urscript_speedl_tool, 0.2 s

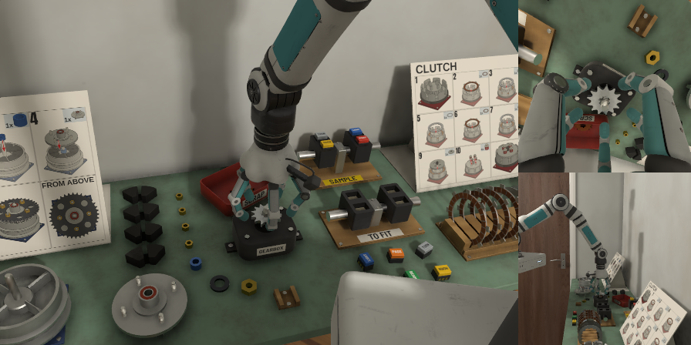R 37 566 632, 0 100 0, -99 0 17, 76, tips 0 -46 146, 44 -14 147, 27 37 147, -27 37 147, -44 -14 147. Base. Camera 664, 2 61 79, 100 -4 0

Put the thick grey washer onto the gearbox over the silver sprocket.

speedl(in_tool([-0.001, 0.002, -0.048, 0.00, 0.00, 0.00]), a=5)
rq_move(132)
set_thumb([0.000, 0.000, 0.000])
set_index([0.000, 0.000, 0.000])
set_middle([0.000, 0.000, 0.000])
set_ring([0.000, 0.000, 0.000])
set_little([0.000, 0.000, 0.000])
set_base([0.000, 0.000, 0.00])
